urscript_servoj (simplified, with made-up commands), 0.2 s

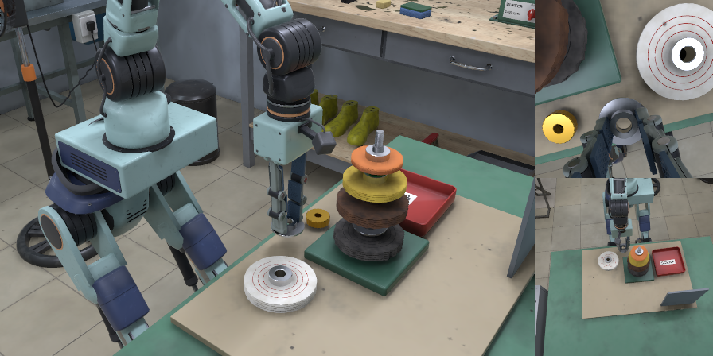R joints 14 16 6 110 -2 54 -6, 463 -61 80, 0 1 -100, -1 -100 -1, 29. Torso joints 289. Base. Camera 922 -691 630, -53 67 -53, 78 62 0
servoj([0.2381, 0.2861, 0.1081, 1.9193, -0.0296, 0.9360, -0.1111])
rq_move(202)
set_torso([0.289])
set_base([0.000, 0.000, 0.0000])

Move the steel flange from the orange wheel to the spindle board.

servoj([0.2334, 0.3260, 0.1042, 1.9605, -0.0360, 0.8511, -0.1052])
rq_move(255)
